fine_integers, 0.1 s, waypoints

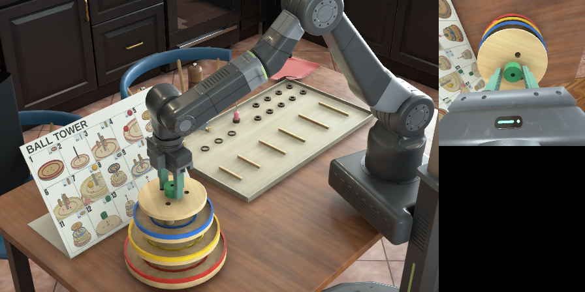R 123 604 207, 0 0 -100, -97 -26 0, 44. Base. Camera -1067 1063 1152, 75 -37 -55, -44 -90 -1
12292,60409,20652,24922,-19112,-25,4448,0,0,0

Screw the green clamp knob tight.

12238,60350,20685,28868,-12336,7,4448,-8,-17,2
